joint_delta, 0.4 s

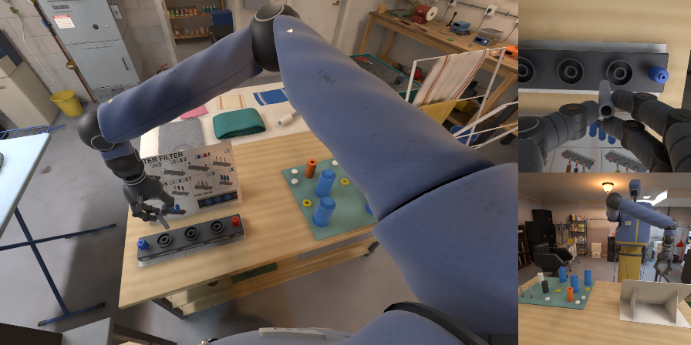R joints 98 -7 -110 97 -69 5 99, 591 268 220, 0 0 -100, -8 100 0, 5, tips 0 -16 176, 15 16 178, -15 8 177. Torso joints 905. Head -9 48. Camera 136 -13 879, 66 -11 -74, -16 -99 0

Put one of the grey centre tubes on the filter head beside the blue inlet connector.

R474468485468513481502495t500502499i500496499m500500500 E500500
